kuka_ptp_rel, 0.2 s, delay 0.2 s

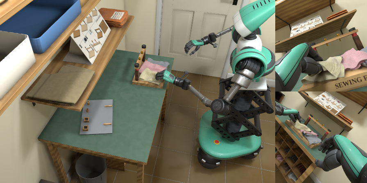R joints -54 72 34 136 -6 -4 69, 434 -226 94, 49 31 -81, 70 42 58, 29, tips 15 25 124, 21 69 125, 4 69 125, -12 69 121, -27 71 110. L joints 33 34 -53 98 -69 -41 120, 624 87 65, 83 -27 -48, -53 -12 -84, 0, tips 13 -37 125, 17 -50 125, 4 -49 127, -12 -47 121, -27 -49 109. Torso joints 197. Base. Camera 388 1593 1286, 19 -71 -67, -97 -26 0

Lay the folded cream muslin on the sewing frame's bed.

; hold
